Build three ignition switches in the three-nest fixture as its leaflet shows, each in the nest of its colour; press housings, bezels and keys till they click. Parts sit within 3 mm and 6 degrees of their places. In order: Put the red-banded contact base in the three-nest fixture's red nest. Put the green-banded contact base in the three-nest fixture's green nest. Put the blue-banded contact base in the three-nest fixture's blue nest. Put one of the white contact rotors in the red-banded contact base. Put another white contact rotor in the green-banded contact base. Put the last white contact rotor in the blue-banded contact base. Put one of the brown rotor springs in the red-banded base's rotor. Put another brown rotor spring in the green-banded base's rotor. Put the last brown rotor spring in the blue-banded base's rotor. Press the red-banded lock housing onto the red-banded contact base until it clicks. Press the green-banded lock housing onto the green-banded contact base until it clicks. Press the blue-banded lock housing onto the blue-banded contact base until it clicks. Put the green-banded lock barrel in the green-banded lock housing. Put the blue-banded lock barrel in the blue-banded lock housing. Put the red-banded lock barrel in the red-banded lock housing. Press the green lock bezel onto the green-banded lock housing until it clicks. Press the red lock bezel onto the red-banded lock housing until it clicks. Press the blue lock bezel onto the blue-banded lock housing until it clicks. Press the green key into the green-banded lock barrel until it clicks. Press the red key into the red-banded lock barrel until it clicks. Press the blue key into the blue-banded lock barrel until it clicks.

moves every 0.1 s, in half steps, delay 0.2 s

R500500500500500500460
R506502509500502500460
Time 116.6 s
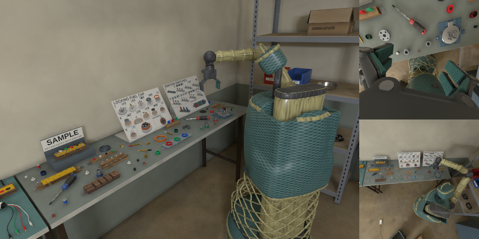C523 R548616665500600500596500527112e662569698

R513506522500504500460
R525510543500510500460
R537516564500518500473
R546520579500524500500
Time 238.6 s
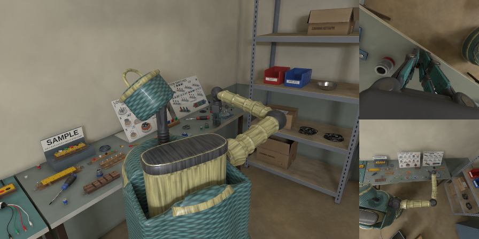C523 R559676651500600500454500411013e625634553

R498498499500500500505
hold
hold
hold
R498482499
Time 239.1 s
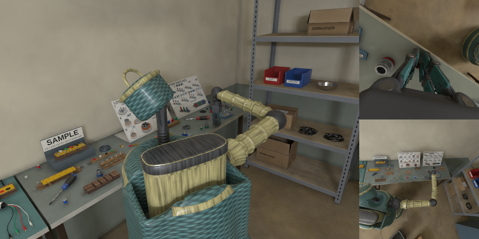C523 R559676651500600500454500411013e625634553

R495464496
R481448486
R466440472
R445444457
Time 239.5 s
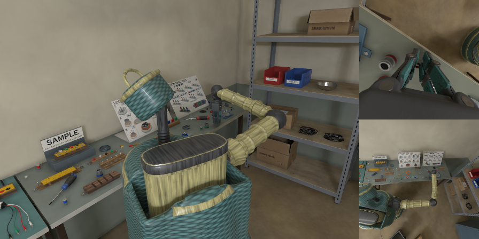C523 R557670650500600500454500411013e624632553

R429454445
R419470438
R417482437
R420492436
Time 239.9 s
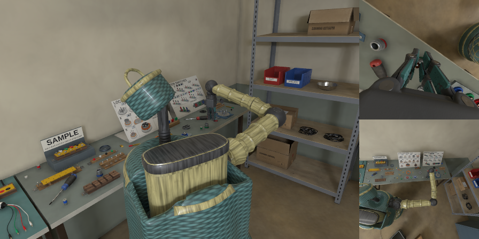C523 R543660639500600501454501411013e623629554

R420498436e488496513
R423502439e485498517
R423504439
R419502435
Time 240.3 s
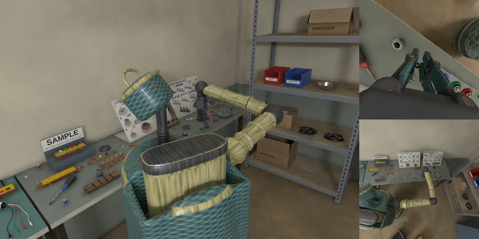C523 R528659627501600501455501411013e621627556

R419504438
R428508447
R445512457
R461514469
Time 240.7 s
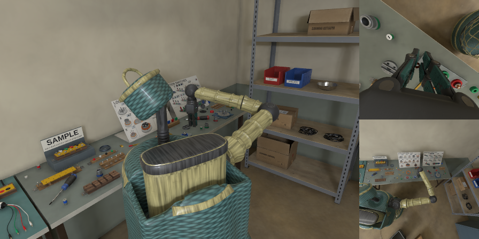C523 R509660612501600501454501411013e615624561

R474516478
R484516488499500502500
R494514495
hold
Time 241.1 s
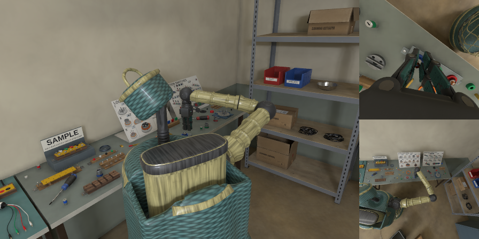C523 R503663607500600501454501411013e613623563

hold
hold
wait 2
R496502499
R492504501
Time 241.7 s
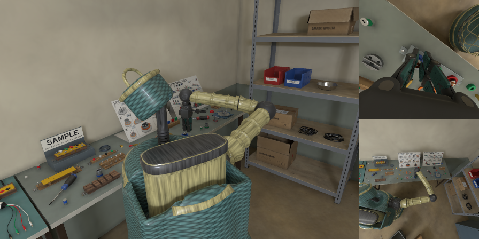C523 R503664607500600500455500411013e613623563

R490504503
R492506501
R496508499
R498510499
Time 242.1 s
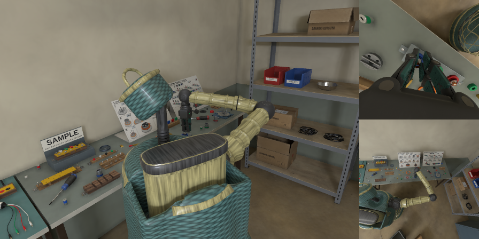C523 R501666608500600500455500411013e612623564

R500510500
R500508500
R498508499
R498508499
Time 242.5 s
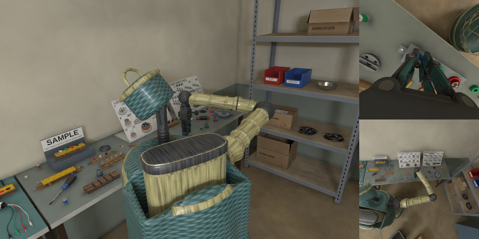C523 R501668608500600500455500411013e612624564

R498506499
hold
hold
R500498500
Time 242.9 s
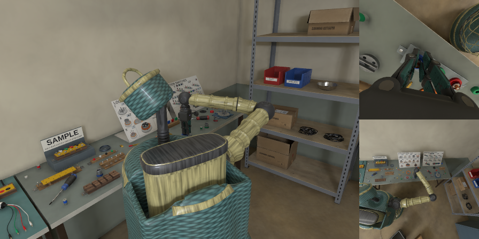C523 R501669608500600500455500411013e612624564

hold
hold
R498500499500500500513
hold
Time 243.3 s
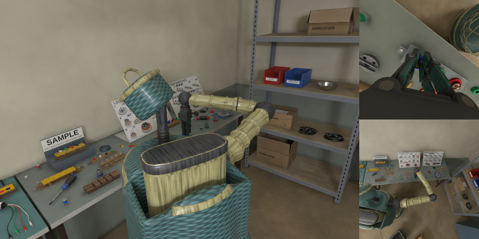C523 R501669608500600500455500411013e612624564

hold
hold
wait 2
R502480501500500500522e499502502
R507464508
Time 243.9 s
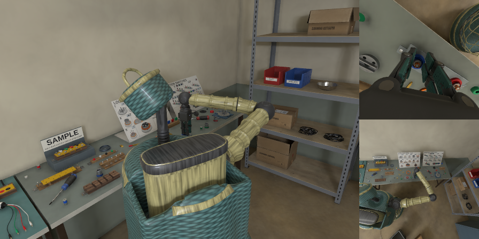C523 R501669608500600500455500411026e612624564

R527460530
R551464555
R567476571
R571486579
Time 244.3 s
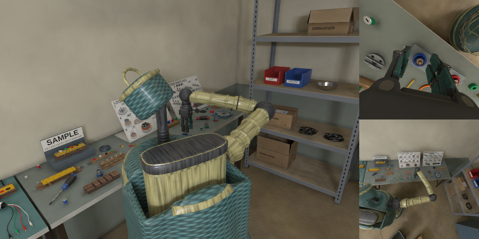C523 R506662612500600500455500411048e614624563

R572492581
R574496582
R577500581e504512498
R578500583e503512500
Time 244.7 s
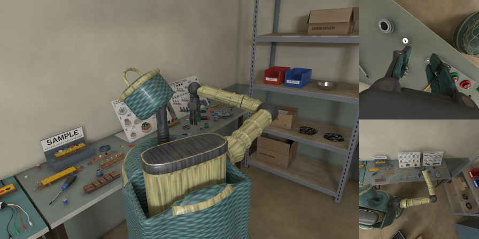C523 R521659630499600499455499411048e616625560

R577500581e498506503
R576500583
R574502582
R574504579
